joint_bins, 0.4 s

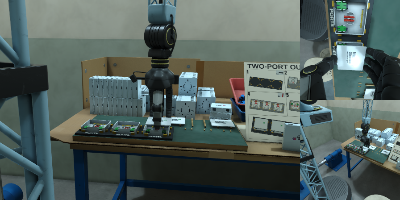R joints 3 70 1 113 7 -4 -30, 561 -19 78, 1 0 -100, 93 36 1, 82, tips 0 -50 176, 30 55 178, 0 55 178, -30 55 178. Torso joints 799. Base. Camera -257 -421 339, 86 46 -21, 47 -88 1

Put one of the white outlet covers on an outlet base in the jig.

128 129 128 129 128 125 128 113 128 128 128 128 128 128 128 128 128 128 128 128 128 128 128 128
